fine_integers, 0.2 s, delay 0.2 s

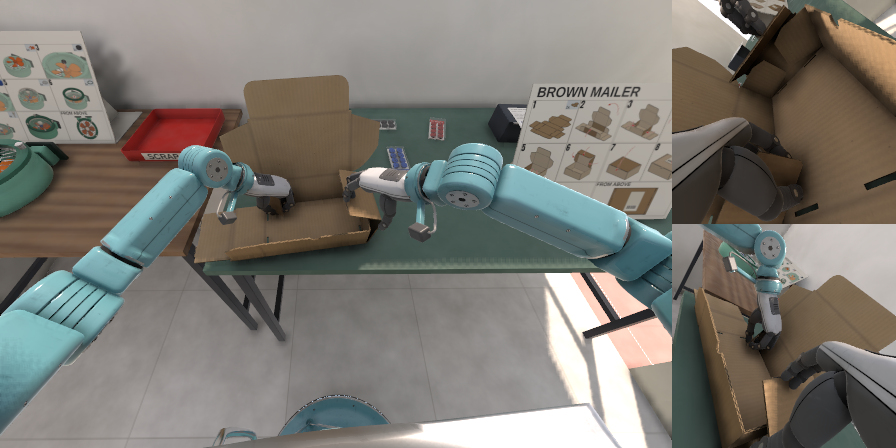R 500 -99 107, 15 15 -98, 73 65 22, 77, tips 15 1 124, 21 94 125, 4 92 125. L 599 100 17, 17 7 -98, -38 93 0, 1, tips 16 -34 123, 23 -52 117, 4 -49 112. Base. Camera 163 -7 512, 60 -6 -79, -9 -100 0
49986,-9892,10728,12400,27829,3103,7701,1489,116,12446,2069,9393,12501,401,9242,12531,59856,10018,1681,-5683,29055,517,130,1592,-3420,12294,2296,-5174,11716,397,-4927,11187,0,0,0

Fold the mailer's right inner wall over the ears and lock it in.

49222,-8839,9906,15282,24905,4579,7501,1504,96,12426,2105,9009,12524,404,9265,12556,59809,10126,-212,-5635,29142,476,0,1649,-3958,12214,2220,-4824,11536,400,-4911,11174,11,6,1
